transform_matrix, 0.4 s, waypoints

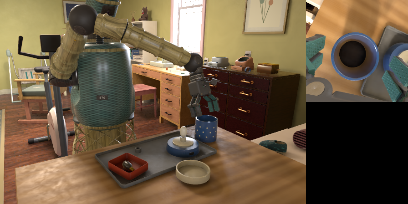R 569 450 113, 34 19 -92, 50 -87 1, 112. Camera 1493 42 443, -95 18 -27, 18 98 0
matrix: 0.797 0.496 0.344 0.569 0.461 -0.868 0.185 0.450 0.390 0.011 -0.921 0.113; gripper: 0.112

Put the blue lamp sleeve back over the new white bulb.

matrix: 0.797 0.497 0.344 0.574 0.461 -0.868 0.186 0.453 0.391 0.010 -0.920 0.071
